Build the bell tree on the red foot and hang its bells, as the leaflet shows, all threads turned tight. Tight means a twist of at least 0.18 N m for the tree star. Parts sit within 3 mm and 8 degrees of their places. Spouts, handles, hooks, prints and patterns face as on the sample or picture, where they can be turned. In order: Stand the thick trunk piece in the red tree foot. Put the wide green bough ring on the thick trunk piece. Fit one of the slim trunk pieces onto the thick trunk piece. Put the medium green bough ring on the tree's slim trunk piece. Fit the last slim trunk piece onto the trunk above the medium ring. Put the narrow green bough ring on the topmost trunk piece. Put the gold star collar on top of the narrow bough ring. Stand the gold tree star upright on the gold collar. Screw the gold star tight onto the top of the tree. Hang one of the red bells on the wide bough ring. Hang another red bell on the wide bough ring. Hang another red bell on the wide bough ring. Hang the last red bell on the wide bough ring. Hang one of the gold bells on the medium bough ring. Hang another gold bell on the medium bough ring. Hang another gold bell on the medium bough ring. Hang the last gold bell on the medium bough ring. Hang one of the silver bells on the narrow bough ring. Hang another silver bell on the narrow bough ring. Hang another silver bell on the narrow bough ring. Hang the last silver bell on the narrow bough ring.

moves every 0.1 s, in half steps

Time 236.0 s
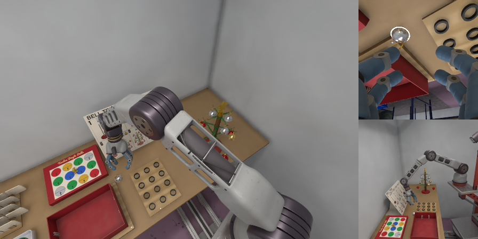C551 R426705340506592461600498509045t519469646i518531647m482531647r482469647e483587323

R449556484500492504500
R474544489501496503500
R491522495
hold
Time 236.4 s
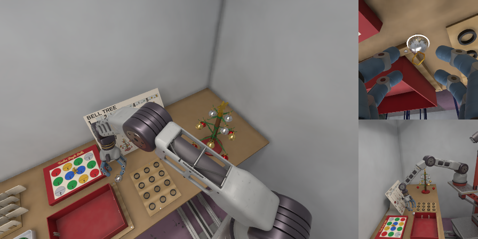C551 R418714338506592461599500514045t519469646i518531647m482531647r482469647e477597322

hold
hold
R502520496
R502542492
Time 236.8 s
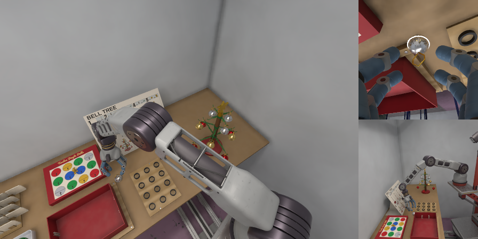C551 R419715337505592462599500514045t519469646i518531647m482531647r482469647e477598322

R503554490498502499500
R501550489t500501500i500498500m500498500r500502500
R501548489t500505500i500495500m500495500r500505500
R500540491t500508500i500492500m500491500r500508500
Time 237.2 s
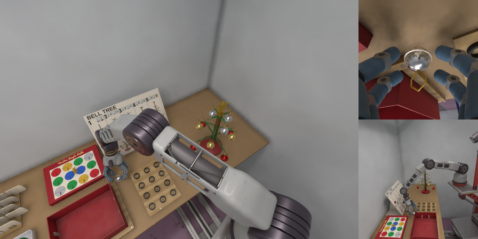C551 R419725335506592461599499513044t519470646i518530647m482530647r482470647e475605322

R501524494t500510500i500490500m500490500r500510500
Rt500504500i500495500m500495500r500505500
Rt500504500i500495500m500496500r500505500
Ri500497499m500496499r500503499
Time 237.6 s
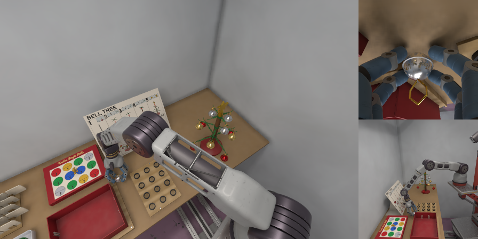C551 R419729334505592461599500513026t519479646i518521647m482521647r482478647e475607322

Rt500506498i500492497m500491497r500509497
Rt500508497i500488496m500487495r500513496
Rt500504498i500493498m500492497r500508498
Ri500495499r500506498
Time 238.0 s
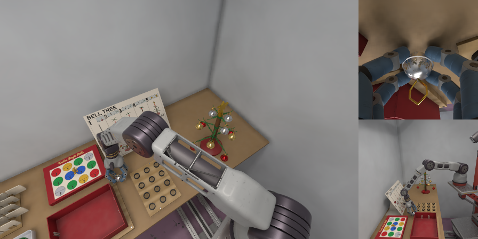C551 R419729334506592461599500513019t519482645i518517645m482517645r482482645e475607322

hold
hold
R502480501m500495498
R507458504502498501500
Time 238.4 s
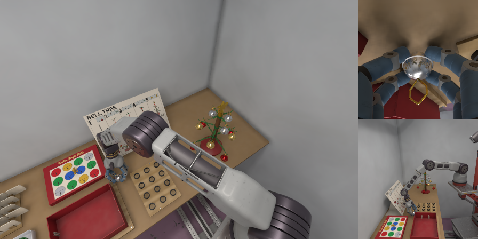C551 R419728334506592461599500513019t519482645i518517645m482517645r482482645e475606322

R524440510502492501500
R543436518504484502500
R571438529505474503500
R591444537505466503500
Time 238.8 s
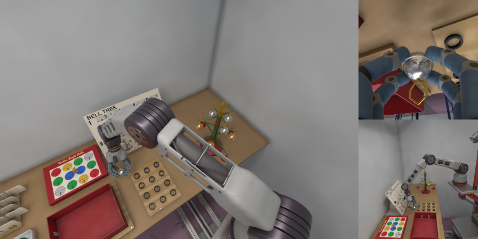C551 R428715338508593464597501524019t519482645i518517646m482517645r482482645e480591323

R603448541506462501500
R606446543506460501500t500505499i500493498m500493498r500507498
R608446544506458501500i500492497m500492498r500508498
R608448544504458500500t499506498i500490496m500490497r500510497
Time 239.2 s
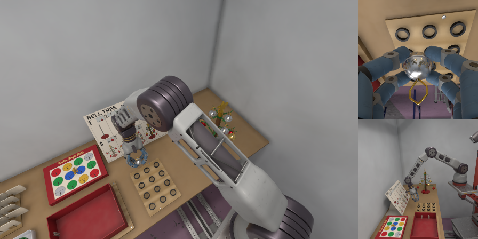C551 R451704347515595472586501551019t519482646i518517645m482517645r482482645e492575325

R606448543503460499500
R608448544504460497500i500491497
R608448544502460496500t500506498
R606448543502460496500
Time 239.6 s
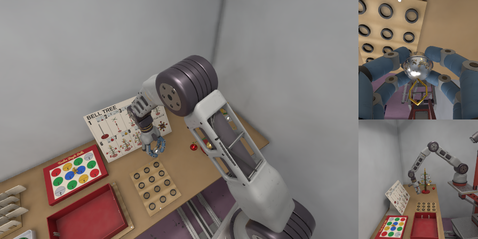C551 R471694356522595478570500571018t518482646i518516645m482517645r482482646e504562325

R606448543500460496500
R606446543500458496500
R607448545499458493500
R608448544499460493500
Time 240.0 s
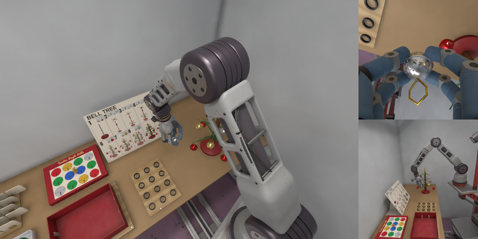C551 R497681366530594487543499590018t519482646i518516645m482517645r482482646e518552324

R605450542498462492500
R601450540498464492500
R585460536498470492500
R571470529498478495500
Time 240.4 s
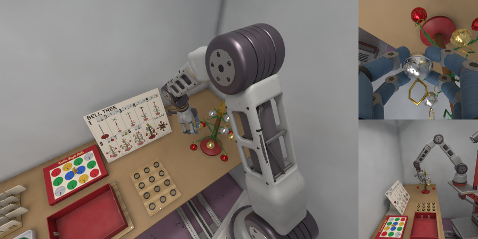C551 R518671375537593494518500598018t519482646i518516645m482517645r482482646e529545323

R555484525499486497500
R544490519499492497500t499503499i500495499m500495499r500506498
R524498510
hold
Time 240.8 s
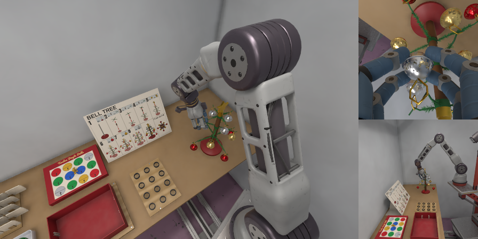C551 R527669379539592496511500599019t518482646i518517646m482517646r482482646e534543323

Ri500494498
hold
hold
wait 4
R512500502503498499500
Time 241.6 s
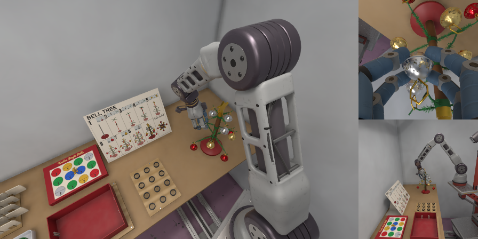C551 R527669379539592496511500599019t518482646i518517646m482517646r482482646e534543323

R524502506504496500500
R528508508503496499500
R522516509
R517520507
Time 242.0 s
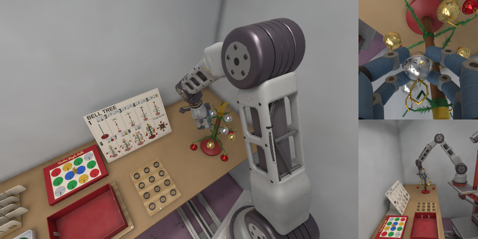C551 R532671380539592498509498600019t518482646i518517646m482517646r482482646e535543324

R513518505t500503499i500495498m500495498r500504498
R508512502t500501500i500498500m500498500r500501500
Rt500499500i500501500m500501500r500499500
hold
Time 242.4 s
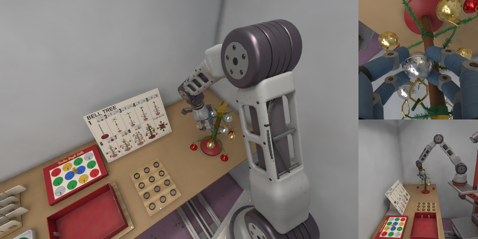C551 R534673381539592498509498600020t519481646i518518646m482518646r482481646e536544325

Rt500499500i500501500m500501500r500499500
Rt500499500i500501500m500501500r500499500
Rt500497500i500503500m500503500r500497500
Rt500496500i500504500m500504500r500497500
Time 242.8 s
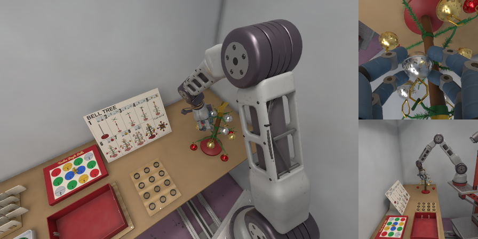C551 R534673381539592498509498600024t519479646i518519646m482520646r482479646e536544325

Rt500498500i500503500m500503500
Rt500499500i500503500m500503500
Rt500499500
Rr500499500
Rm500501500
Rt500499501i500501501r500499501
hold
R497496501t500497500i500503500m500503500r500497500
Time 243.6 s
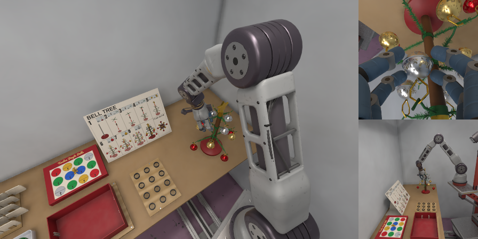C551 R534673381539592498509498600033t519475647i518524647m482524646r482476647e536544325

R491480500t500496500i500504500m500505500r500495500
R483460502i500504500r500496500
R473444508
R458438519t500499500i500502500
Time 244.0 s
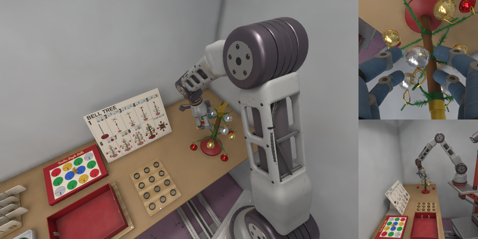C551 R530666382539592498509498600040t519472647i518528647m482529647r482472647e536542322

R434446535t500495500i500505500m500504500r500495500
R411462552t500492500i500508500m500507500r500492500
R404474558t500490500i500510500m500510500r500489500
R412476555t500489500i500511500m500512500r500489500
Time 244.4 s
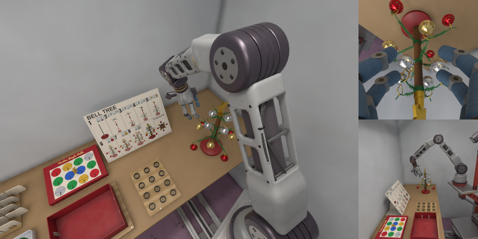C551 R513656391540592498509498600055t519464647i518535647m482535647r482465647e529546325

R432482543t500489500i500512500m500512500r500488500
R453488529t500489500i500512500m500512500r500488500
R477494513t500489500i500512500m500512500r500488500
Rt500489500i500512500m500512500r500488500
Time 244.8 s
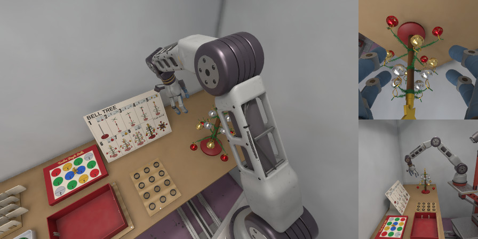C551 R503654398540592498509498600083t519450647i518549647m482549647r482450647e523552329

R500500500t500492500
hold
hold
hold
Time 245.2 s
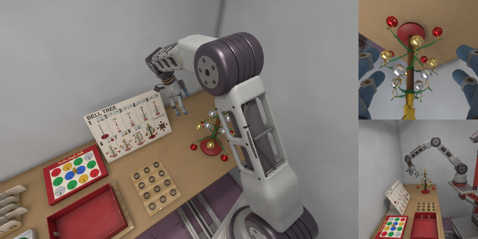C551 R503654398540592498509498600099t519442647i518557647m482557647r482443647e523552329

hold
hold
hold
hold
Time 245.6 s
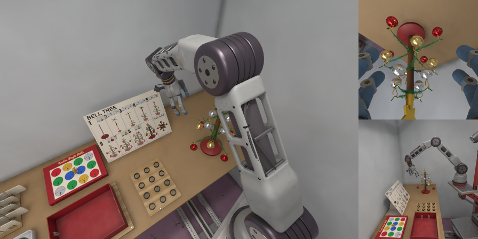C551 R503654398539592498509498600099t519442647i518557647m482557647r482442647e523552329

hold
hold
hold
hold
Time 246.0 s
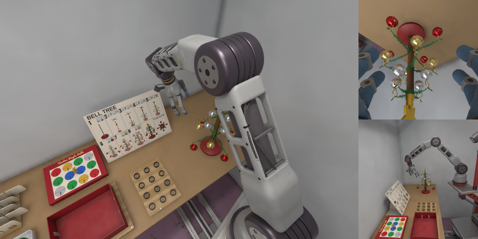C551 R503654398539592498509498600099t519442647i518557647m482557647r482442647e523552329

done
